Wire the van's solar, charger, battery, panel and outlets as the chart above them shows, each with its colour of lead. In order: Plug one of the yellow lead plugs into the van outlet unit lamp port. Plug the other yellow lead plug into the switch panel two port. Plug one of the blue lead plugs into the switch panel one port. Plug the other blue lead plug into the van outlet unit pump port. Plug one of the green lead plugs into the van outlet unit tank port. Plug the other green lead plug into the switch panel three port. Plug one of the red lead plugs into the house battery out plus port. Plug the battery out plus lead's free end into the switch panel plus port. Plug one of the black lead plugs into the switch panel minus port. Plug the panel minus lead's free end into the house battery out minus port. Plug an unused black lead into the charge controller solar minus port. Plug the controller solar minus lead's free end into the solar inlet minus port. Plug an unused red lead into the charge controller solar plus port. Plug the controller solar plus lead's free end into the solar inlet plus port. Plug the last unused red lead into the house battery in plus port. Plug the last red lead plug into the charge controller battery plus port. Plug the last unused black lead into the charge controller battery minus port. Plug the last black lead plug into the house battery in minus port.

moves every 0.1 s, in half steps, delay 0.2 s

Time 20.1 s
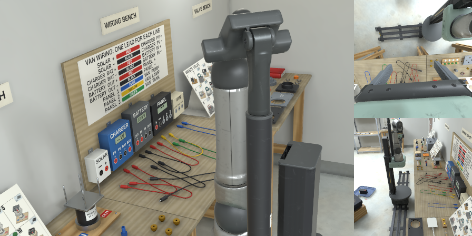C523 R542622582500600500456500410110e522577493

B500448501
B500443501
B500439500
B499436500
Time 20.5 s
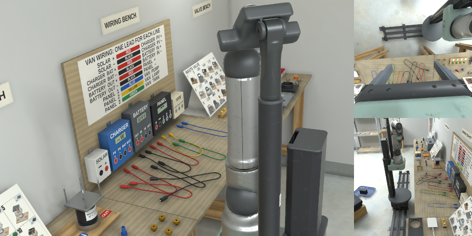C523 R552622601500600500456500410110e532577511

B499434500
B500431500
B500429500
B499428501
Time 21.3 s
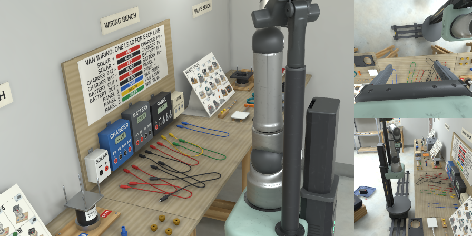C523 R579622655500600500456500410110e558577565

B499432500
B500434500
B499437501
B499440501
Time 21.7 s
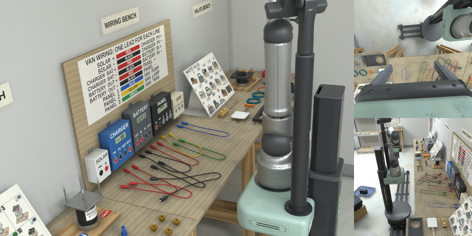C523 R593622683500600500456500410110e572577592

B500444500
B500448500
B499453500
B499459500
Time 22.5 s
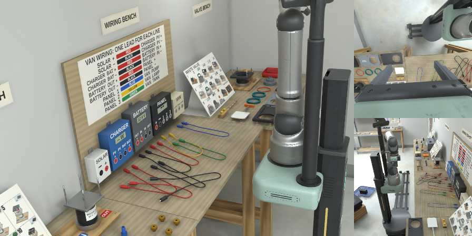C523 R612622722500600500456500410110e592577633

B499488500
hold
hold
hold
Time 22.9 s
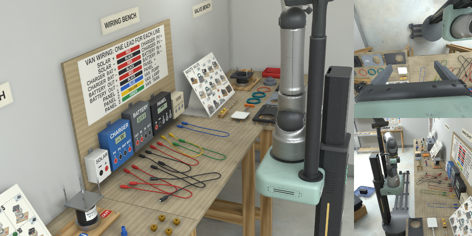C523 R616622728500600500456500410110e596577641

hold
hold
hold
hold
R495504504
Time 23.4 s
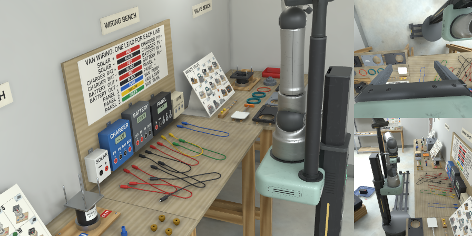C523 R615622728500600500456500410110e596577641

R485510509503498502500
R473516516504496505500
R460522522506494506500
R444532528508492510500
R431538529510490511500
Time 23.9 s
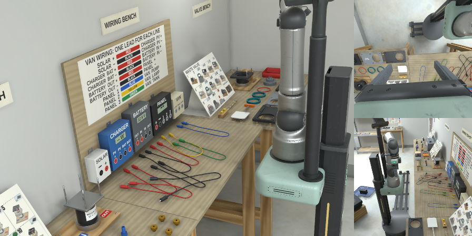C523 R612623730498600502457501410110e596577641

R418542530511490512500
R405546529512492515500
R394550524511492517500
R384554520510492518500
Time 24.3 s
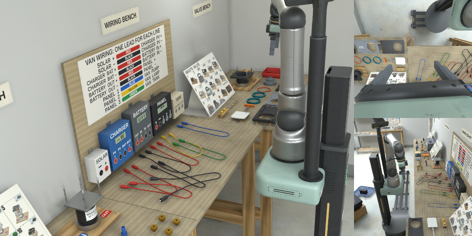C523 R595633737489599509464504407110e596577642

R377556513510494521500
R372558502509496523500
R370558491507496522500
R369558481506498520500
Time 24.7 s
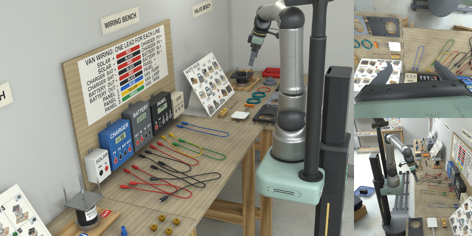C523 R572643741476596514468506405110e595577643

R374558470506502520500
R382558461504504519500
R391556455502504518500
R404556449501504517500
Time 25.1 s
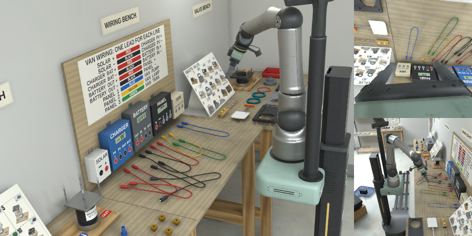C523 R544656737462591518468506405110e593577644

R416554445500506514500
R427552443500508512500e485500497
R439548444499510509500e483500496
R440554435499510509500
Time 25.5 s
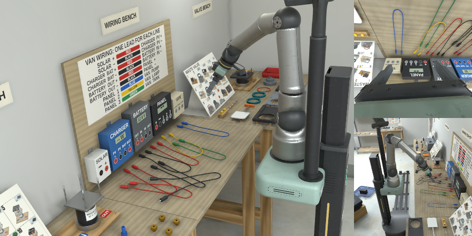C523 R522669726452585521464502407110e592578645

R439562425500512507500
R452558428501512506500
R475538450501508503500
R487524468499504502500
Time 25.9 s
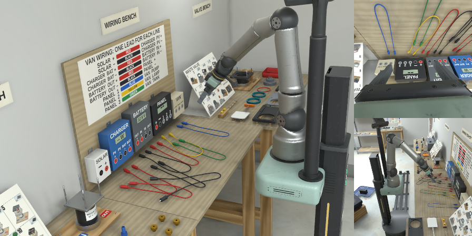C523 R512678715449583524458500409110e589578644

R490520472500502500500
R493514478500502500500
R496508488500502500500
R499504494
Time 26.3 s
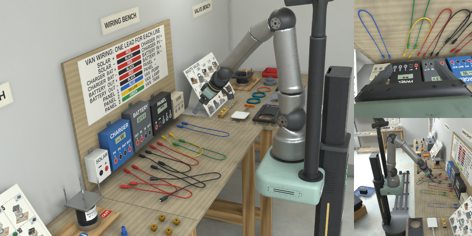C523 R508685707449582526454500411110e587578644

hold
hold
R482516517500510500460
R462532537500520500460
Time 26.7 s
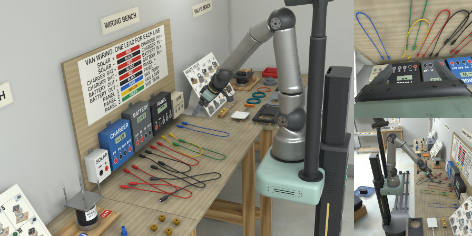C523 R508686705450582527453500412110e587578644

R448544550500524500460
R445546555502528501460
R440550559502532501469
R437550559500532500500
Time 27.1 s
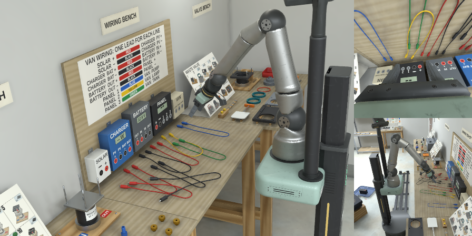C523 R501692712453582533442500418062e577580651

R439550561500532500500
R440550559502532501500
R447544552502526501500
R459534540500520500500
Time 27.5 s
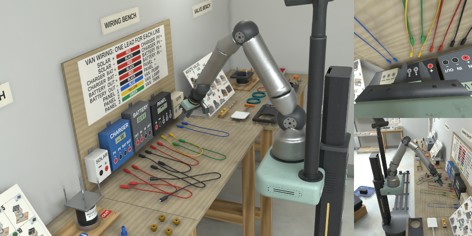C523 R487703725462582543425500434031e552590653

R479518525500512500500
R493506507
hold
hold
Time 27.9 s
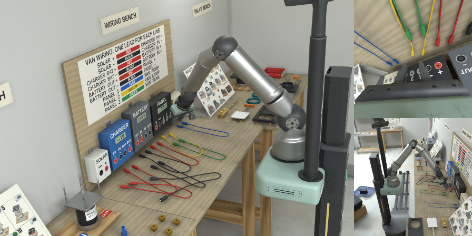C523 R478711733469582548416500446031e535601650

R492522512500502500500
R485544526500504500500
R479562536500504500500
R477566540
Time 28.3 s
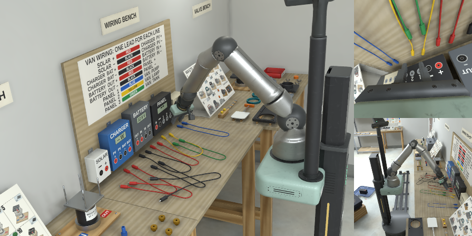C523 R478712734470582549415500447031e533603651

R477570540500502500500
R478566538500504500500
R481550528
R487536520
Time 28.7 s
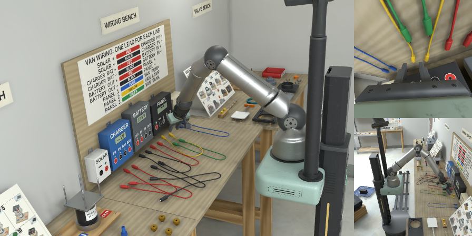C523 R473729744471582550414500450031e523618663

R495520511
R498506503
hold
R500500500500500500470
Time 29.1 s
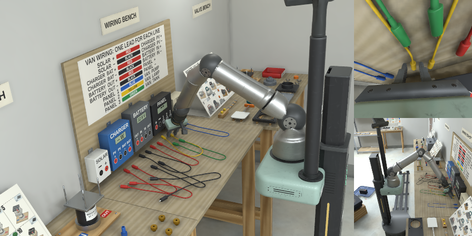C523 R470736748472582550413500450031e521622666

hold
hold
hold
hold
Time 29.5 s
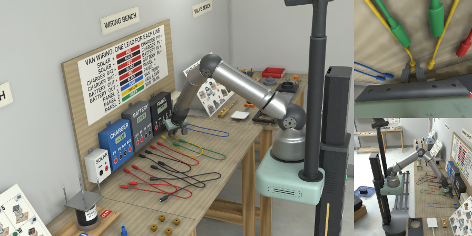C523 R470735748472582550413500450013e521622666

hold
R509476489500496500500
R518454483500492500500
R528444504500484500500
R534452532500474500500
R538460556500468500500
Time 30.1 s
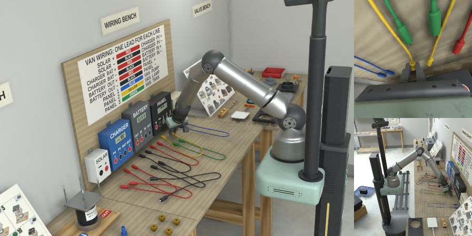C523 R472730746470582549415500448013e525617666

R535470568499466502500
R533478574499466502500
R535478575500466500500
R532478571500468500500
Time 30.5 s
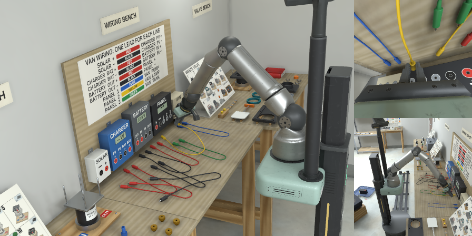C523 R481722758459582540430500428013e551609690

R528480571499470502500
R513484561499474502500
R497490546500482500500
R490496522500490500500
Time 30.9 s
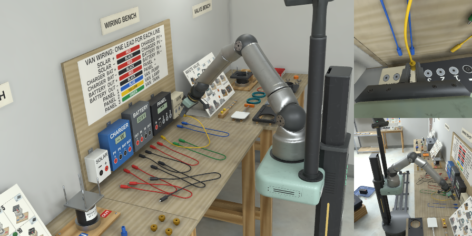C523 R487717772451582530447500415013e564613702

R496500507
hold
hold
R500500500
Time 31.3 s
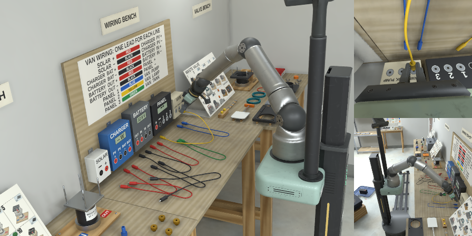C523 R486716778448582526455500411013e567618707

hold
hold
hold
hold
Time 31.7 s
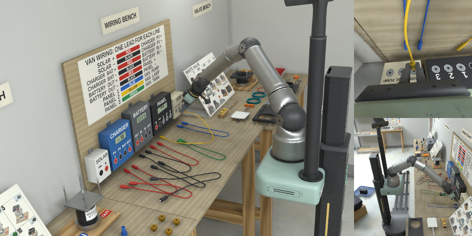C523 R486716778448582526455500411013e567618708

R490500505
R481500511
R478500512
R479500510
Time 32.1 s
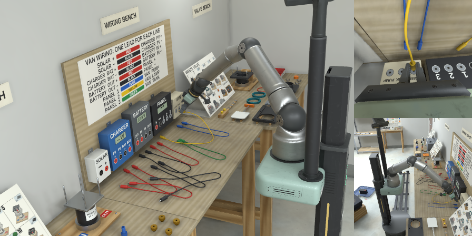C523 R485716778448582526455500411013e567618708

R478500512
R475500512
R481500511
hold
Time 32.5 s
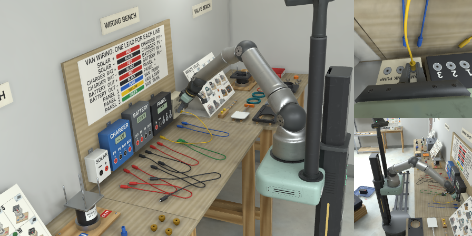C523 R481716780449582525455499411013e563621708

hold
hold
hold
R485498509
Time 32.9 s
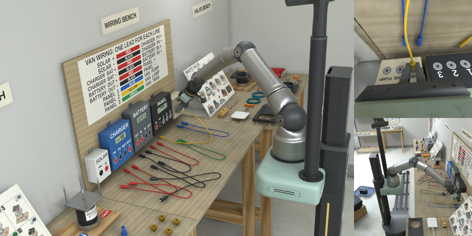C523 R481716780450583524455499411013e562622708

R492498505
R503498499
R506498499
hold
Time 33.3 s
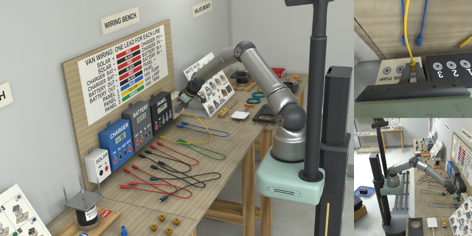C523 R481716780450583525455499411013e562621708

hold
hold
hold
hold
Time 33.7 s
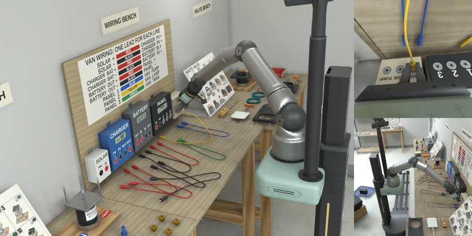C523 R481716780448582526455500411013e564621708

hold
hold
hold
R506498499501500498517
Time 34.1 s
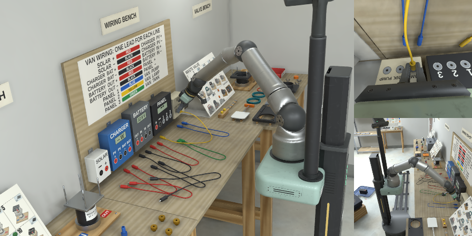C523 R481716780448582526455500411013e564621708

hold
hold
R500500500
R507492493500502500500
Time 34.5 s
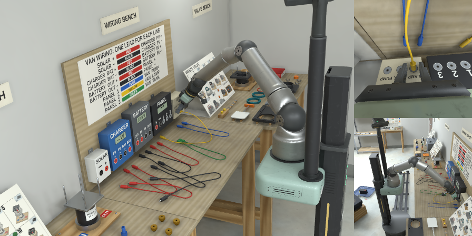C523 R482716780449582526455501411030e564620708

R520474480
R518466457501504503500
R499478432502506504500
R480492413502508504500
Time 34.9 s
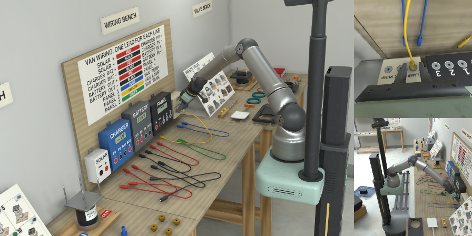C523 R484713778449582527454501411030e565617706

R474498409502510504500
R472500410502510504500
R471502409501508503500
R472500410501508503500
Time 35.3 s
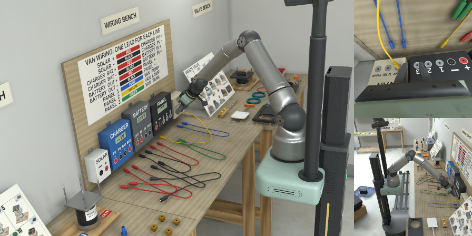C523 R481710761448579531449501414030e564607696

R472500410502510504500
R474500419502508504500
R480500435502506501500
R488502459502504501500
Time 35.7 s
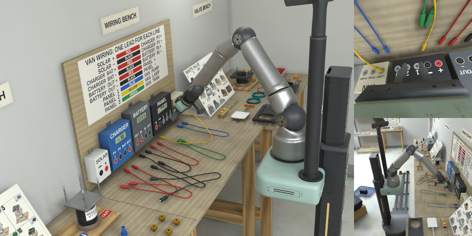C523 R475710741448577536443500418030e557600683

R493500481
hold
R500500500
hold
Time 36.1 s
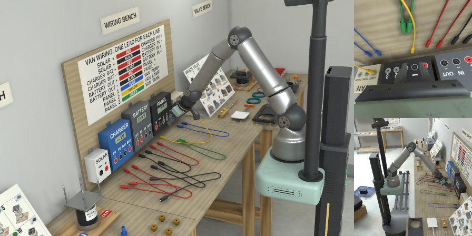C523 R472710732448576539440500420030e552598675

hold
hold
hold
hold
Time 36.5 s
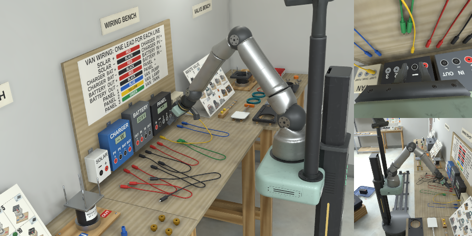C523 R472710732448576539441500420030e552598675

hold
hold
hold
hold
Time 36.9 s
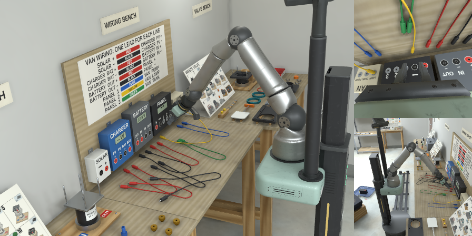C523 R472710732448576539441500420030e552598675

hold
hold
hold
hold
